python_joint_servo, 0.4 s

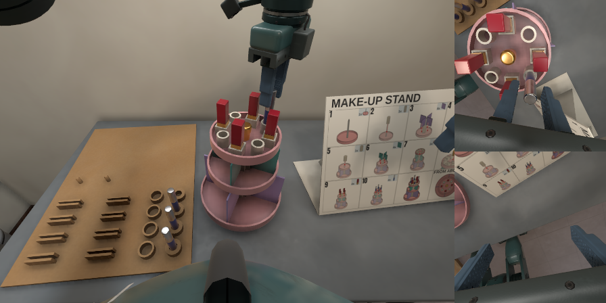R joints 137 80 -102 121 -64 115 -125, 302 -351 319, -1 -1 -100, -16 -99 1, 110. L joints 123 -6 -107 63 -51 89 -63, 457 -83 305, 0 0 -100, 80 -60 0, 32. Torso joints 318. Base. Camera 111 0 498, 71 0 -70, 0 -100 0
right.servo_j([2.394, 1.390, -1.782, 2.110, -1.113, 2.011, -2.180])
right.gripper.move(0.110)
left.servo_j([2.155, -0.099, -1.871, 1.108, -0.895, 1.547, -1.105])
left.gripper.move(0.032)
torso.move(0.318)
base.move(0.000, 0.000, 0.000)

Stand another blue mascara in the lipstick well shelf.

right.servo_j([2.394, 1.390, -1.782, 2.110, -1.113, 2.011, -2.179])
left.servo_j([2.192, -0.093, -1.840, 1.065, -0.878, 1.615, -1.126])
